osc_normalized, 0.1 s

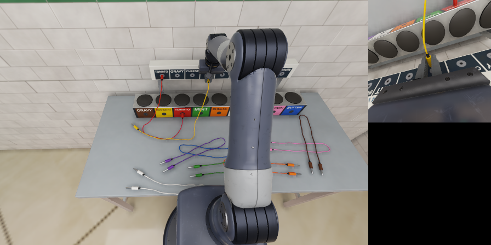R 670 32 1012, 24 1 -97, -2 100 0, 12. Base. Head 0 55. Camera 14 154 1571, 57 0 -82, 0 -100 0

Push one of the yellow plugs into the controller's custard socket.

[0.038, 0.003, 0.000, 0.000, -0.011, 0.000, 1.00, 0.000, 0.000, 0.000, 0.000, 0.000]
